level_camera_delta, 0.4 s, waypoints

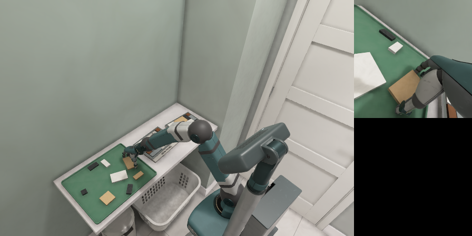R -204 1091 850, -9 99 -11, -75 0 66, 61, tips 14 -5 124, 15 98 125, 6 44 66. Base. Camera 1109, 4 65 76, 100 -7 0

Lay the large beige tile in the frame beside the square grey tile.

R490500502487524515485t501508501i500493501m500500500 B500500500
